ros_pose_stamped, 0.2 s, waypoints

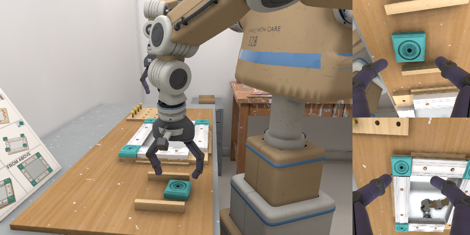R 356 -352 171, 0 1 -100, -92 39 0, 58, tips 0 -38 146, 0 37 146. L 410 136 72, -7 -13 -99, 88 -47 0, 71, tips 0 44 146, 0 -44 146. Base. Camera 540 641 374, -24 -92 -30, -96 26 -3
right_pose: {position: {x: 0.3560, y: -0.3516, z: 0.1706}, orientation: {x: -0.552, y: 0.834, z: 0.003, w: 0.003}}
right_gripper: {position: 0.0578}
right_thumb: {thumb_x: 0.0000, thumb_y: -0.0376, thumb_z: 0.1460}
right_index: {index_x: 0.0000, index_y: 0.0368, index_z: 0.1465}
left_pose: {position: {x: 0.4096, y: 0.1358, z: 0.0725}, orientation: {x: 0.855, y: 0.512, z: -0.065, w: 0.040}}
left_gripper: {position: 0.0713}
left_thumb: {thumb_x: 0.0000, thumb_y: 0.0441, thumb_z: 0.1459}
left_index: {index_x: 0.0000, index_y: -0.0438, index_z: 0.1464}
base: {forward: 0.0000, left: 0.0000, turn_left: 0.000}

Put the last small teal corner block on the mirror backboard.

right_pose: {position: {x: 0.3561, y: -0.3516, z: 0.1706}, orientation: {x: -0.552, y: 0.834, z: 0.003, w: 0.003}}
right_gripper: {position: 0.0576}
right_thumb: {thumb_x: 0.0000, thumb_y: -0.0375, thumb_z: 0.1460}
right_index: {index_x: 0.0000, index_y: 0.0373, index_z: 0.1465}
left_pose: {position: {x: 0.4088, y: 0.1364, z: 0.0724}, orientation: {x: 0.855, y: 0.512, z: -0.065, w: 0.039}}
left_gripper: {position: 0.0715}
left_thumb: {thumb_x: 0.0000, thumb_y: 0.0443, thumb_z: 0.1459}
left_index: {index_x: 0.0000, index_y: -0.0441, index_z: 0.1464}
